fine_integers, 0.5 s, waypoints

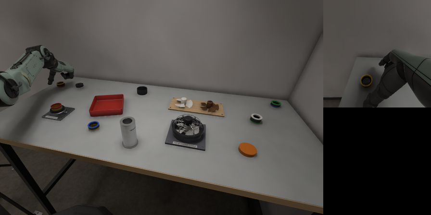R 636 191 921, 22 44 -87, 90 -45 0, 83, tips 19 -13 147, 19 125 148, 8 52 90, -13 48 81. Base. Camera -221 -498 1312, 84 8 -54, 10 -99 1
63623,19128,92120,-23817,-14748,-6305,8257,1933,-1319,14738,1946,12482,14844,755,5214,8971,-1332,4773,8071,0,0,0

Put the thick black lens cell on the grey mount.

64847,21505,89036,-23816,-14750,-6302,5349,1956,838,14892,1950,10565,14988,752,5211,8934,-1323,4860,7951,0,0,0
